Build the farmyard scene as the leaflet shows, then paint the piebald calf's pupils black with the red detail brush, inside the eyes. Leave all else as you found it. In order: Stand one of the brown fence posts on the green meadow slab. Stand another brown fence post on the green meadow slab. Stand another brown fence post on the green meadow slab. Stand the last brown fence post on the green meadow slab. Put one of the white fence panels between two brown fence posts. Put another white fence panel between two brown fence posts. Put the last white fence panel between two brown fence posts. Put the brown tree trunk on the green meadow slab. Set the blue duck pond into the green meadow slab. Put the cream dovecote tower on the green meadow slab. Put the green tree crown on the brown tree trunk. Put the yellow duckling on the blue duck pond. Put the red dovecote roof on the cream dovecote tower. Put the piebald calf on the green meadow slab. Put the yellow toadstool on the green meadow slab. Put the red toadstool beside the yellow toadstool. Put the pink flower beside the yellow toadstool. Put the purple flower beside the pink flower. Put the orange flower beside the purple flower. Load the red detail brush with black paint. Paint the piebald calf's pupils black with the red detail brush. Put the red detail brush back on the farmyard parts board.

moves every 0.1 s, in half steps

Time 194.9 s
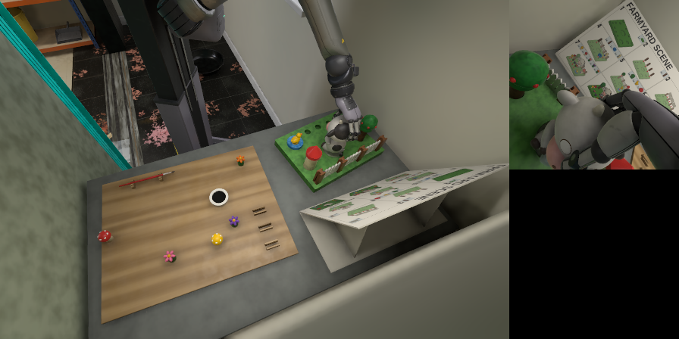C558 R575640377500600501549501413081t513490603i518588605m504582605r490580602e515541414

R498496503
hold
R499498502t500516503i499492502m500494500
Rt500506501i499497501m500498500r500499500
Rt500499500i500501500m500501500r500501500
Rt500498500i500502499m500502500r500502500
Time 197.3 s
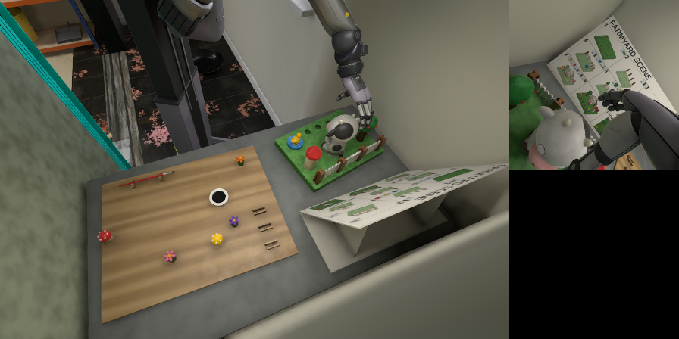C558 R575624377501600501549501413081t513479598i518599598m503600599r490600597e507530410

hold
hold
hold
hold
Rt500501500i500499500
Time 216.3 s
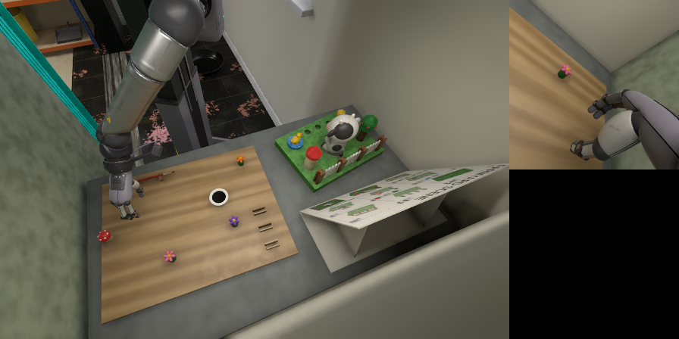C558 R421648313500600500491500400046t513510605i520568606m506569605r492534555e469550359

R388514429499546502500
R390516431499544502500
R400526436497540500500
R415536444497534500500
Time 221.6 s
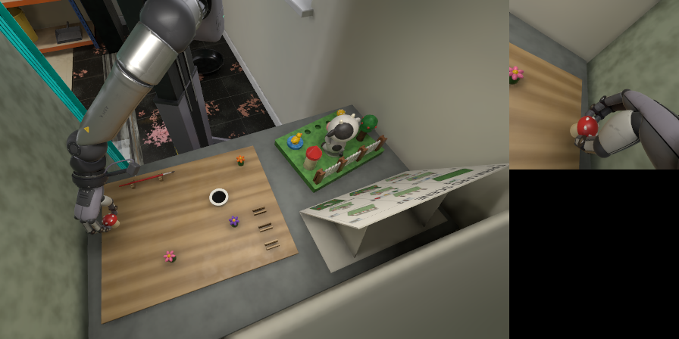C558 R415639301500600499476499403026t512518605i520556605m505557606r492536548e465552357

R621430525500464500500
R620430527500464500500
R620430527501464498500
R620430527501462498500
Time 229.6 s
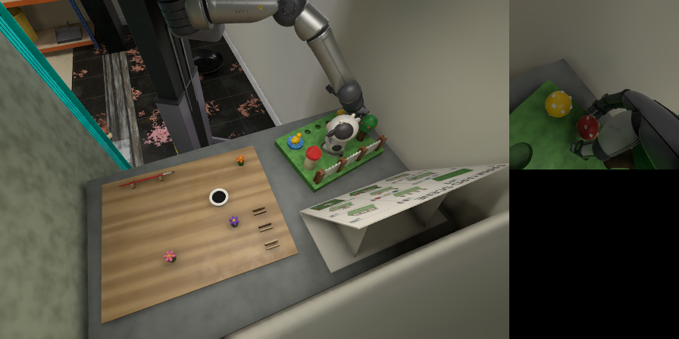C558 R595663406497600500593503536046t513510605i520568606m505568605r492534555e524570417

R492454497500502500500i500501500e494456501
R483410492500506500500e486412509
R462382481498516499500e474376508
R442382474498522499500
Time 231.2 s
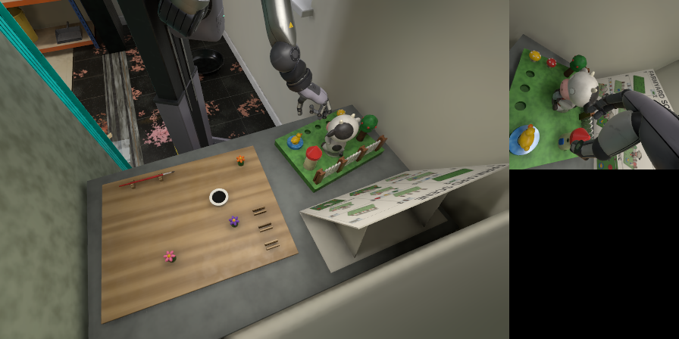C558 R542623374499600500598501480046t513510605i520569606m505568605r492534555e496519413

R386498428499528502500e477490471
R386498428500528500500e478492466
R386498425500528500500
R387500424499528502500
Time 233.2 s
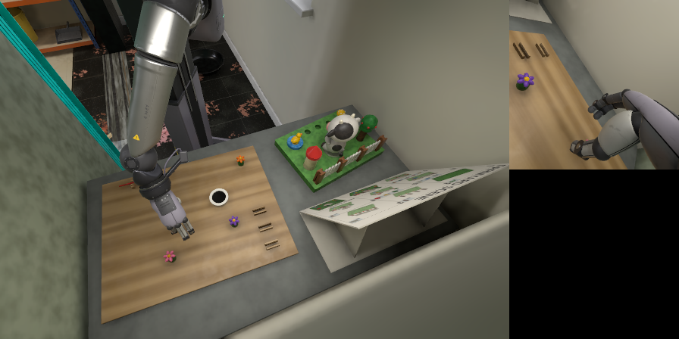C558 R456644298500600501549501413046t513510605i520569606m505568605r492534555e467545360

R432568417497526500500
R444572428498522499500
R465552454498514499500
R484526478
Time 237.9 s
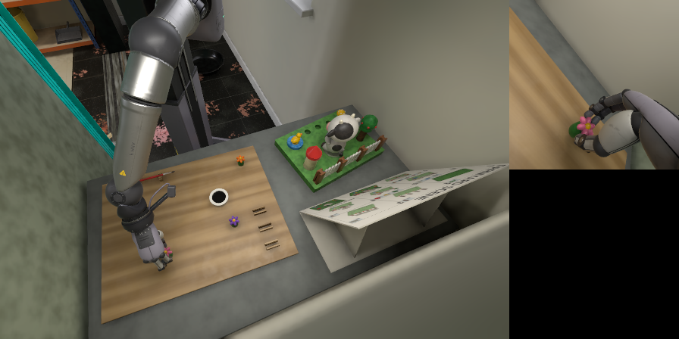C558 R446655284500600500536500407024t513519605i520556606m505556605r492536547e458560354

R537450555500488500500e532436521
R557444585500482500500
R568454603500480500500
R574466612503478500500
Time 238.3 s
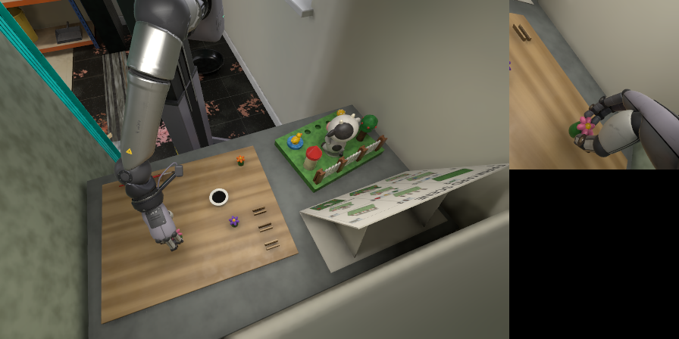C558 R454647296500600500544500410024t513519605i520556606m505556605r492536547e465548359

R577472614503476500500
R577474614503476500500
R579474616501476498500
R581476615501476498500
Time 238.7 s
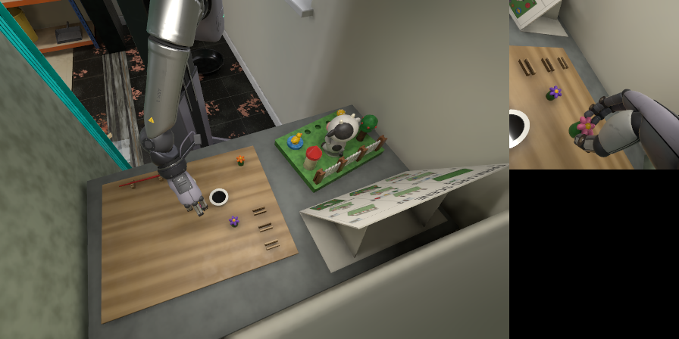C558 R467642315500600500556500417024t513519605i520556606m505556605r492536547e473536367

R583478614501474498500
R585482613502474501500
R588488610502476501500
R590492607503476500500
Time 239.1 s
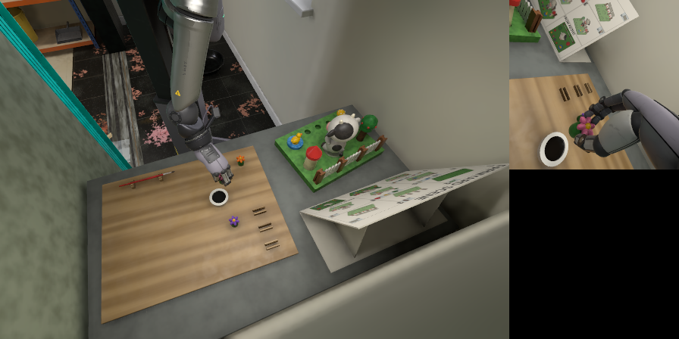C558 R482639334500600500567500426024t513519605i520556606m505556605r492536547e482529377

R591496605501476498500
R594498602501476498500
R598500600501476498500
R600498597501476498500
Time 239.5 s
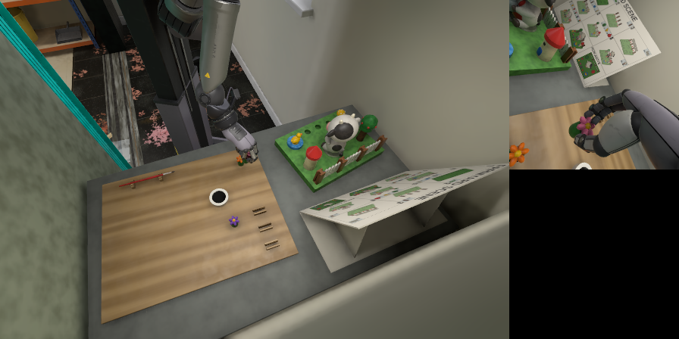C558 R497639349500600501576500435024t513519605i520556606m505556605r492536547e491526388

R602498593501476498500
R605498590500476500500
R606500589500476500500
R609500588501476498500
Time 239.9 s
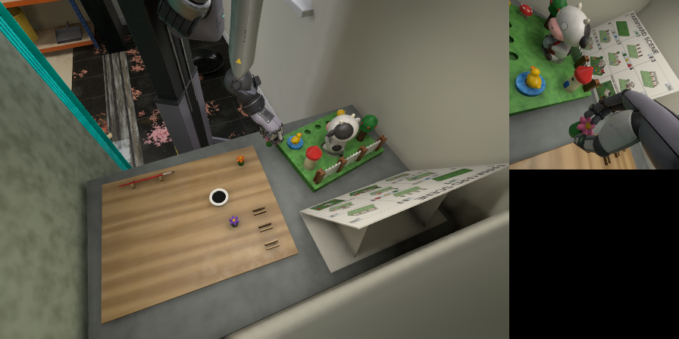C558 R517639367500600501586500448024t513519605i520556606m505556605r492536547e499525401

R609498588501476498500
R610498587501476498500
R608498585501476498500
R608498585501476498500
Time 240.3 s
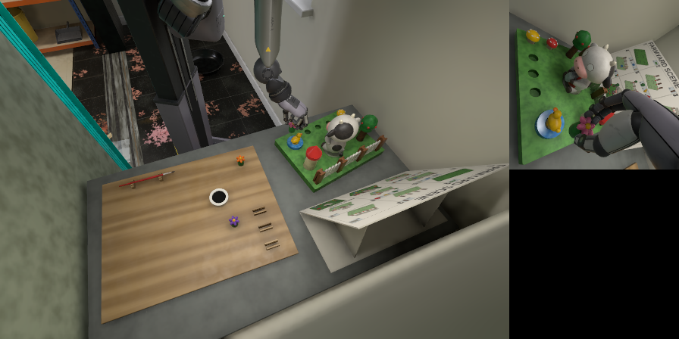C558 R537639382500600501592500461024t513519605i520556606m505556605r492536547e504526412

R608500585501476498500
R610508584501476498500
R608518583501476498500
R606532579501476498500
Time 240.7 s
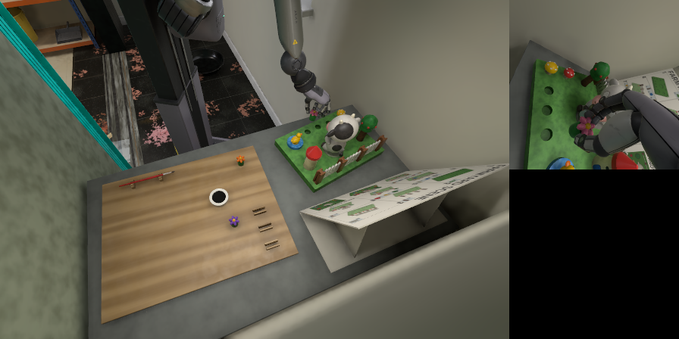C558 R556640396500600502597500475024t513519605i520556606m505556605r492536547e508530418

R604546575501476498500
R596562566501478498500
R583568556500480497500
R553550537
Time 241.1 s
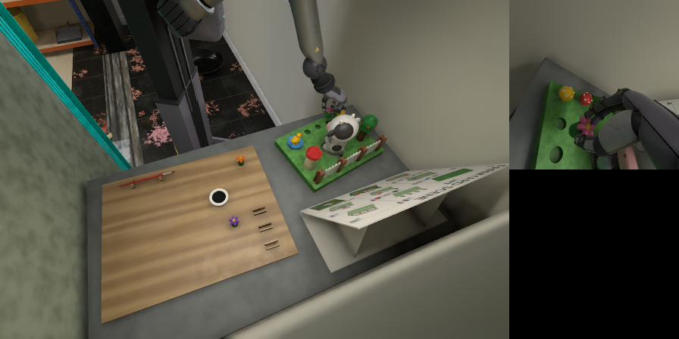C558 R572648406500600503599500487024t513519605i520556606m505556605r492536547e516542420

R524526518
hold
hold
hold
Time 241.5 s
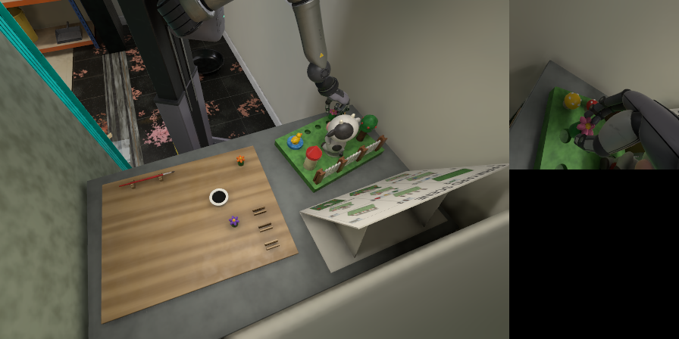C558 R577654410501600502600499491024t513519605i520556606m505556605r492536547e518546420

R499498502
hold
hold
hold
R497498500
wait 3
R496512502
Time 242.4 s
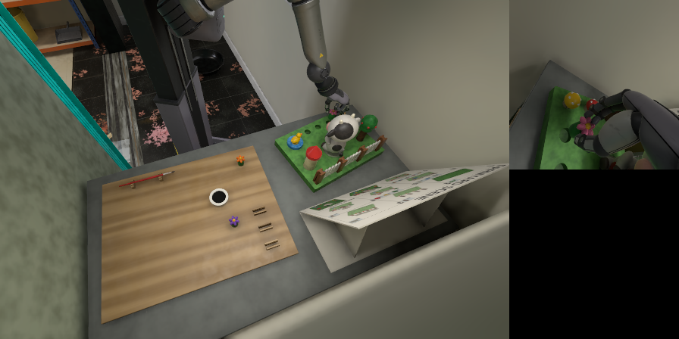C558 R577654410501600502600499491024t513519605i520556606m505556605r492536547e518546420

R494526501
R494532501
R497528500
R497524500
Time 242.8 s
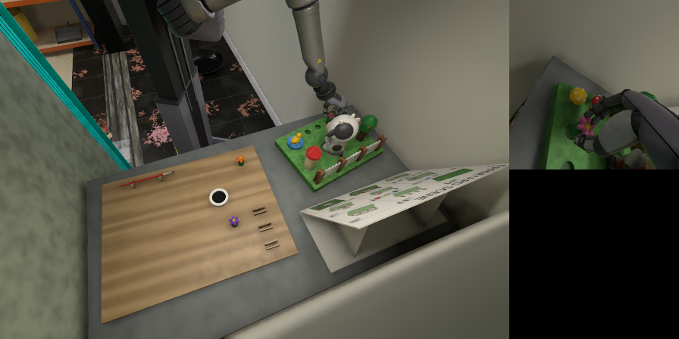C558 R576658409501600502600499491024t513519605i520556606m505556605r492536547e520549421

R497520500
R499518502e507518508
R499516502499500502500e507518508
R499512502e504512505
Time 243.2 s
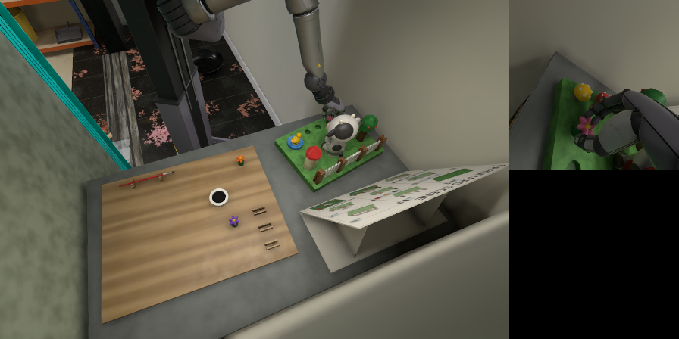C558 R576662409501600502600499491024t513519605i520556606m505556605r492536547e521553422

Re502506501
hold
hold
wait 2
Rt501506499i499495499m500498499
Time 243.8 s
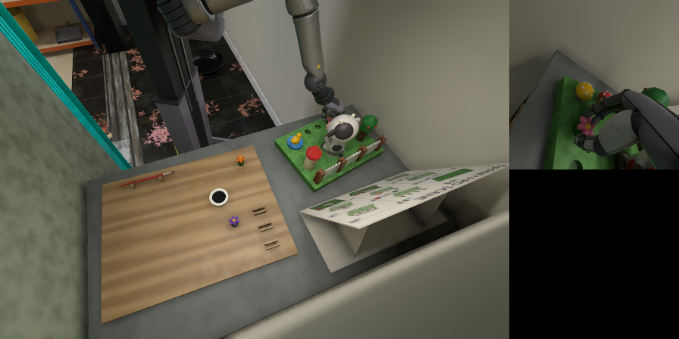C558 R576663409501600502600500491024t513519605i520556606m505556605r492536547e521553422

Rt500499500i500499500m500499500
Rt500499500i500502500m500501500
Rt500498500i500503500m500503500
Rt500497500i500504500m500504500
Rt500493500i500510499m500509500r500499502
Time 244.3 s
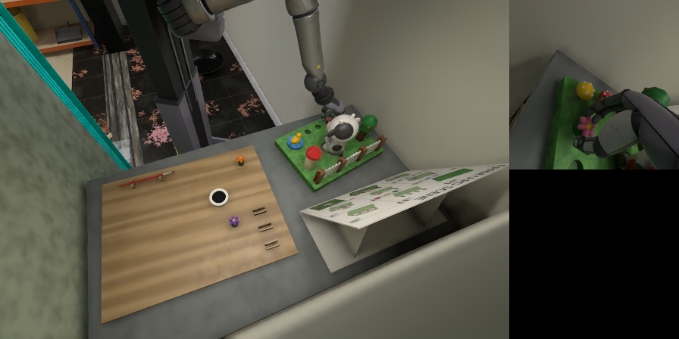C558 R576663409500600502600500491032t513515605i520560606m505560605r492536547e521553422

R499498502t500494500m500508500r500499504
Rt500497500m500506500r500499505
Ri500502500r500499505
Rr500499504
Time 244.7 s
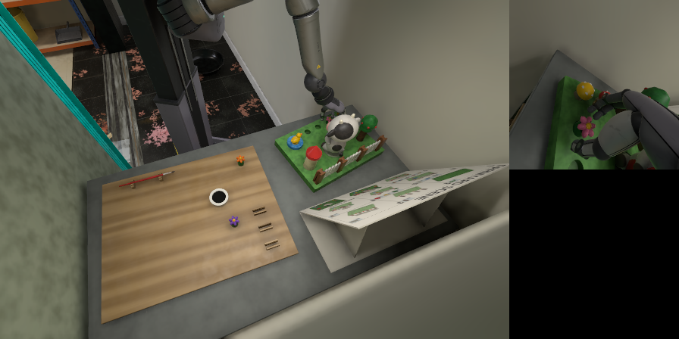C558 R576663409501600502600500491044t513511605i520568605m505567605r492534553e521553422

Ri499499500
hold
hold
R481462496501502498500t500499500i500501500m500502500
R460428487
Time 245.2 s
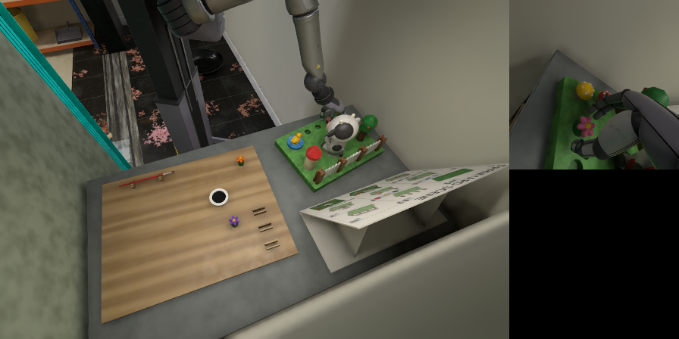C558 R575662409501600502600500491044t513511605i520567605m505567605r492534555e521552422

R427418474503506500500
R401432462503508500500
R387456451504508501500e465440477
R383476443504508501500e472458467
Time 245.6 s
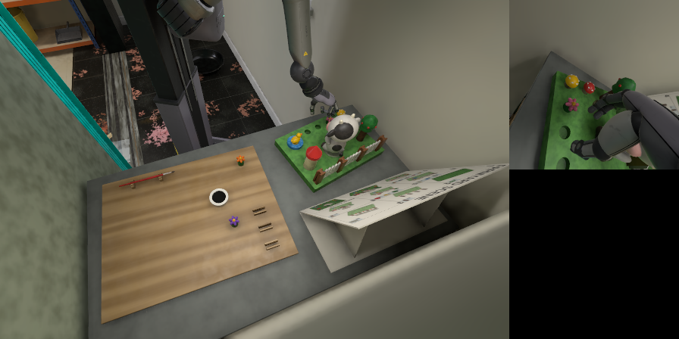C558 R561649403502600504599499487046t513510605i520568605m505569605r492534555e514538419

R382490437506508499500
R382496435504508498500
R380498433503508500500
R383498433503510500500
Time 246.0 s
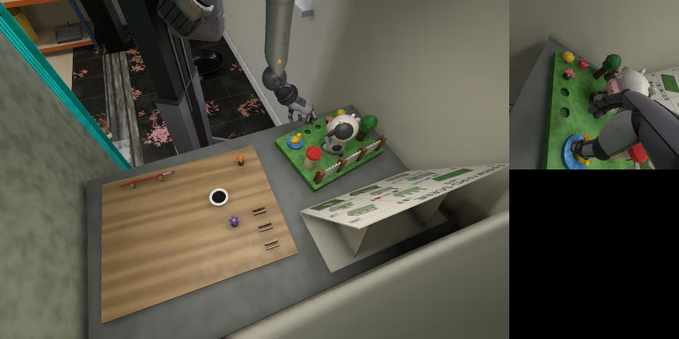C558 R540648392503600506598498482046t513510605i520568605m505569605r492534555e510534410

R384498431504510501500
R386500428504510501500
R392500420504508501500
R402500410503508500500e465514417
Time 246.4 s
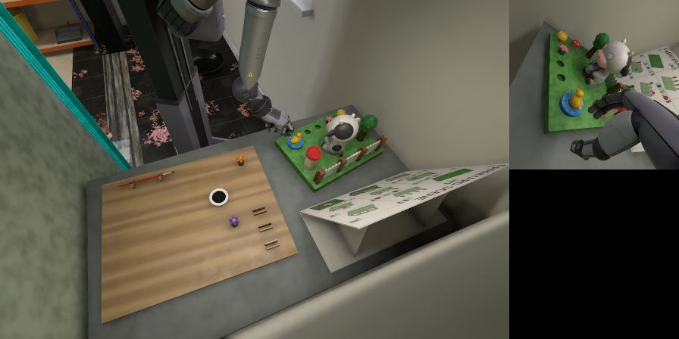C558 R520648379504600509597499476046t513510605i520568605m505569605r492534555e505534396

R415500400503508500500e461516421
R425500390504510501500e460520426
R434500384504510501500
R441498379504510501500
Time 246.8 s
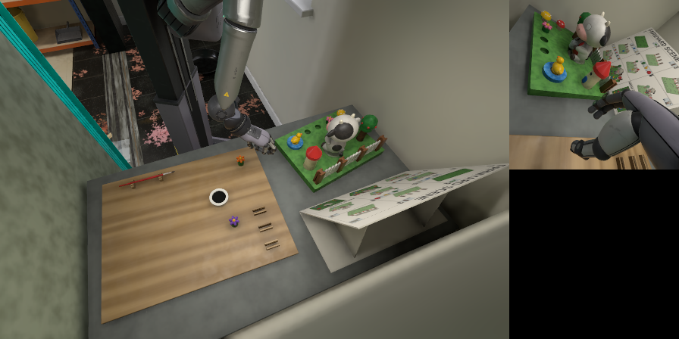C558 R506648360505599511596499471046t513510605i520568605m505569605r492534555e498537382

R446498378503508500500
R449498377503508500500
R450500376503510500500
R450500376503510500500
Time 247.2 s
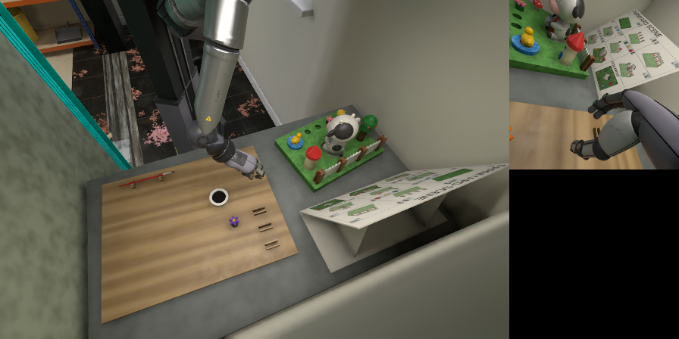C558 R497648338506599513594499466046t513510605i520568605m505569605r492534555e491543372

R454508374502510501500
R460516376502508501500
R467536386502508501500
R476550405503506500500
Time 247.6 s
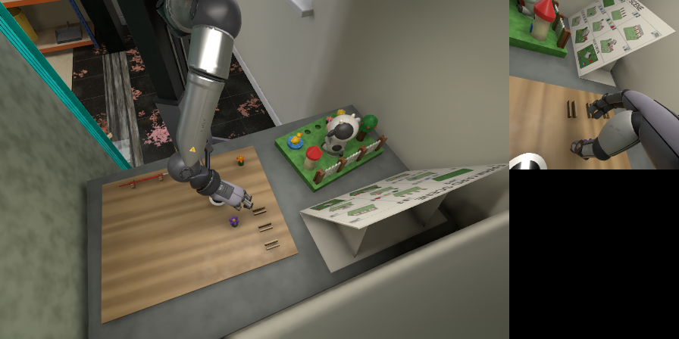C558 R490650319506599515593500462046t513510605i520568605m505569605r492534555e484554362

R485542439
R494520471498504499500
hold
hold
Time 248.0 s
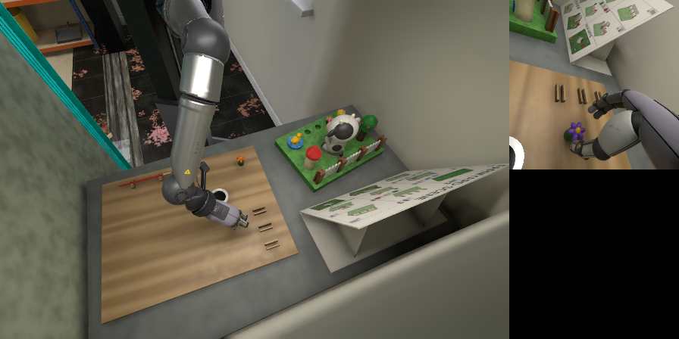C558 R488657308507598516592501460046t513510605i520568605m505569605r492534555e480562358

hold
hold
hold
R500518503
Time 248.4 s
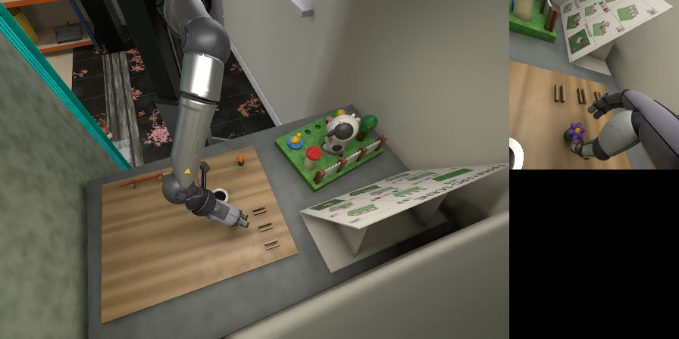C558 R488657308507599515591500459046t513510605i520568605m505569605r492534555e480562358

R502534504
R500540503
R499532502
R499518502
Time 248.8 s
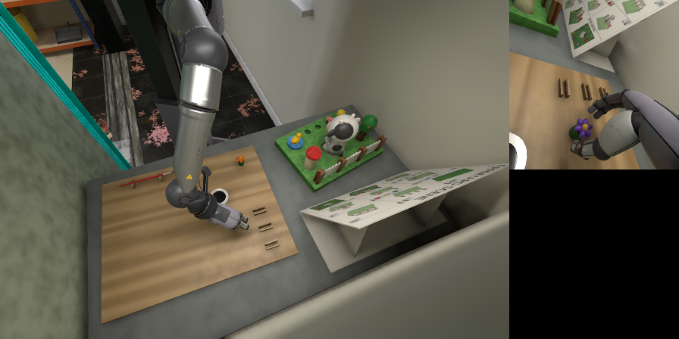C558 R488663308507599516591500459046t513510605i520568605m505569605r492534555e478566357

hold
hold
Rt500504500i500496500m500496500
Rt500505500i500495500m500495500
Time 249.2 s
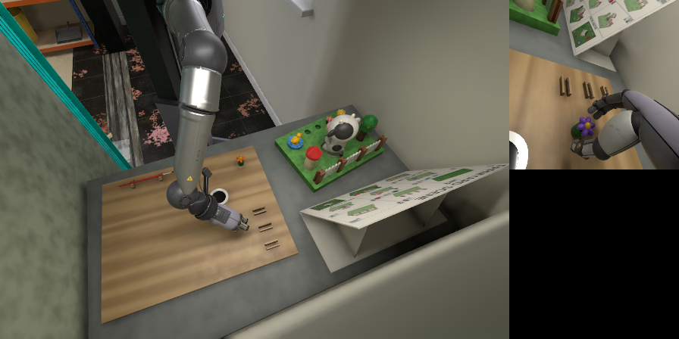C558 R488664309507599515591500459044t513511605i520567605m505568605r492534555e478567357

Rt500505500i500495500m500495500
Rt500504500i500495500m500495500
Rt500504500i500495500m500495500
Rt500504500i500495500m500495500
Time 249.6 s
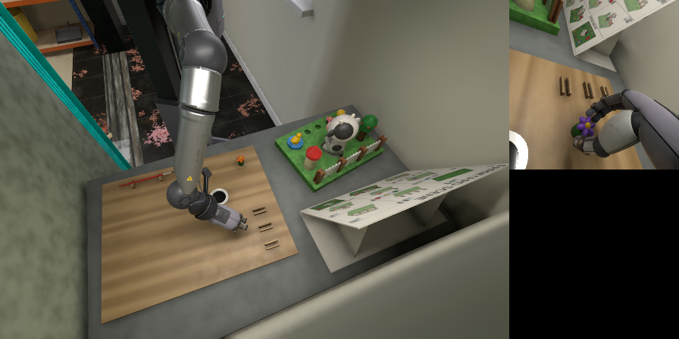C558 R488664309507599515591500459030t513517605i520560605m505560605r492534555e478567357

Rt500505500i500495500m500495500
Rt500505500i500495500m500495500
Rt500500499i500501500m500495500
Rt500505498i500498499m500499499
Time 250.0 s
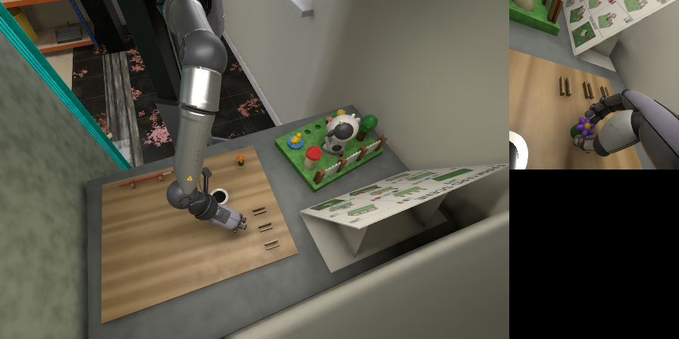C558 R488664309507599515591500459027t513518605i520558606m505556606r492534555e478567357

Rt501510498i499496499m500498499r500501498
Rt501512498i499495499r500500497
Rt500509499m500497499
R500490503r500500498
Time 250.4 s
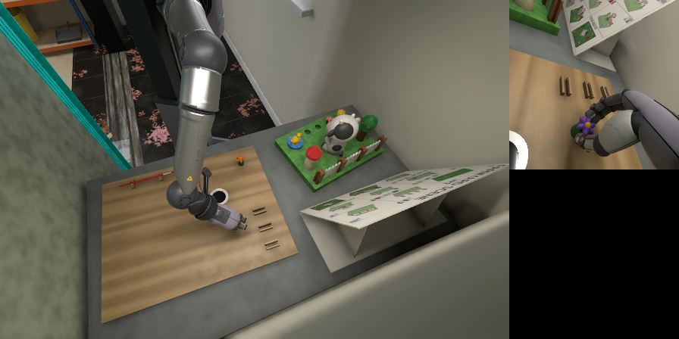C558 R488664309507599515591500459025t513520604i520558605m505557605r492534552e478567357

R500478503r500500498
R500454503m500496498r500500498
R500440503t501509498r500500498
R502448501r500500498
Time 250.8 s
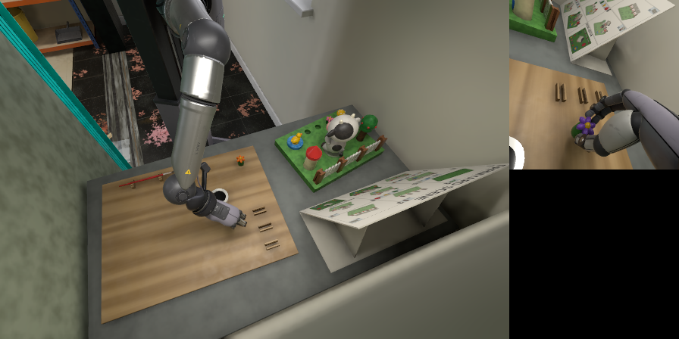C558 R488656309507599515591500459025t512520605i520558605m505557605r492534550e480563358

Rr500501498
Rt501510498i500494499
Rr500501499
Rr500501499
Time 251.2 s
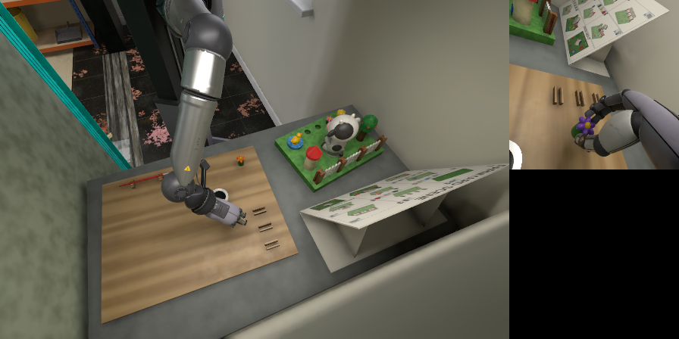C558 R488654308507599515591500459025t513520605i520557606m505557605r492535548e481561359

hold
Rm500496499r500501499
Rt501511498
R500500503i499494498
Rt501511497
